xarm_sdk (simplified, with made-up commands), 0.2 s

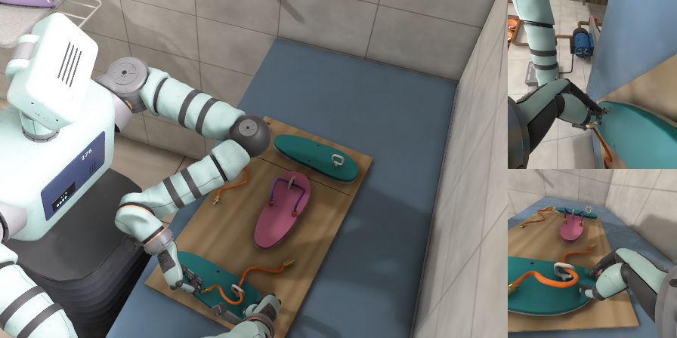R 564 5 838, -50 21 -84, 38 92 0, 10, tips 13 23 104, 13 55 105, 5 37 62. L 442 -22 854, 58 34 -74, -63 77 -15, 0, tips 10 -33 104, 16 -41 105, 5 -36 61. Base. Camera 768 -415 1874, -29 56 -78, 87 49 3
right.set_servo_cartesian([563.9, 4.9, 837.7, -179.8, -33.0, 157.3])
right.set_gripper_position(108)
right.move_thumb(13.2, 23.1, 104.3)
right.move_index(12.7, 55.4, 104.8)
right.move_middle(5.5, 36.6, 62.2)
left.set_servo_cartesian([442.0, -21.6, 853.9, -168.9, 41.1, -133.4])
left.set_gripper_position(0)
left.move_thumb(10.1, -33.3, 104.2)
left.move_index(15.9, -40.6, 104.8)
left.move_middle(5.0, -36.4, 61.5)
base.move(0.0, 0.0, 0.0)

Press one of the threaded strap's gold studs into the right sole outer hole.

right.set_servo_cartesian([563.1, 4.9, 832.9, -179.9, -33.0, 157.4])
right.set_gripper_position(133)
right.move_thumb(8.3, 20.4, 105.1)
right.move_index(12.5, 55.6, 104.8)
right.move_middle(5.4, 36.7, 62.3)
left.set_servo_cartesian([443.1, -20.8, 854.2, -172.4, 33.0, -136.5])
left.move_thumb(11.9, -37.1, 103.6)
left.move_index(16.0, -41.9, 104.8)
left.move_middle(5.0, -37.1, 62.2)
